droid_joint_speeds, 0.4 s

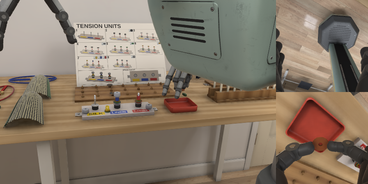R joints 98 57 -113 126 -69 -1 46, 397 -237 70, -4 12 -99, -35 93 13, 18, tips 0 -21 129, 23 82 143, 0 15 130, -23 82 143. L joints 147 53 -123 139 -75 32 -99, 360 244 283, 0 0 -100, 0 -100 0, 126, tips 0 76 145, 23 -74 147, 0 -74 147, -23 -74 147. Torso joints 706. Base. Camera -178 380 356, 76 -56 -34, -59 -81 2

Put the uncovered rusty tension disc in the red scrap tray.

[-0.04, 0.00, -0.01, -0.01, 0.03, -0.04, -0.01, 0.97, 0.000, 0.000, 0.000, 0.000, 0.000, 0.000, 0.000, 0.000, 0.000, 0.000, 0.000, 0.000, 0.00, 0.00, 0.00, 0.01, 0.00, 0.00, 0.01, 0.00, 0.000, 0.000, 0.000, 0.000, 0.000, 0.000, 0.000, 0.000, 0.000, 0.000, 0.000, 0.000, 0.000, 0.000, 0.000, 0.000]
